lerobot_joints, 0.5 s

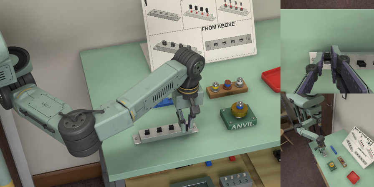R joints 82 101 -82 95 -79 96 119, 665 -291 61, 1 0 -100, -97 26 -1, 14. Torso joints 569. Base. Camera 86 -1140 1121, 33 66 -67, 88 -47 -3
{"j1.pos": 82.1, "j2.pos": 100.7, "j3.pos": -82.4, "j4.pos": 94.9, "j5.pos": -78.8, "j6.pos": 96.3, "j7.pos": 119.1, "grip.pos": 11, "t1.pos": 568.9, "forward.pos": 0.0, "left.pos": 0.0, "turn_left.pos": 0.0}

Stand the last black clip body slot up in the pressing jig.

{"j1.pos": 80.6, "j2.pos": 101.4, "j3.pos": -82.1, "j4.pos": 96.1, "j5.pos": -78.1, "j6.pos": 96.3, "j7.pos": 122.0, "grip.pos": 8, "t1.pos": 568.8, "forward.pos": 0.1, "left.pos": 0.0, "turn_left.pos": 0.0}
